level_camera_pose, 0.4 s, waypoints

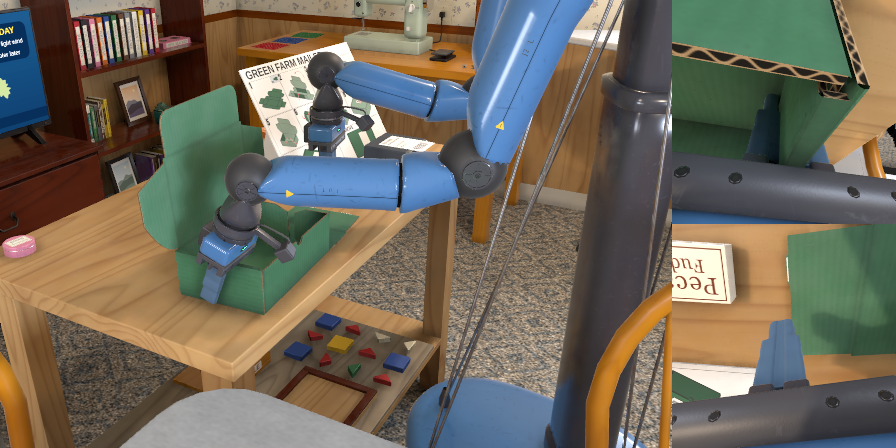R -20 511 1325, 0 100 0, -31 0 -95, 0. L -202 562 954, -34 93 15, -41 0 -91, 13. Base. Camera 1343, 0 42 91, 100 1 0
R495628581500600500469500405000 L450640488466593515459500409013 B500500500

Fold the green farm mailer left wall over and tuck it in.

R495629583500600500464500407000 L449642488466593515459499409009
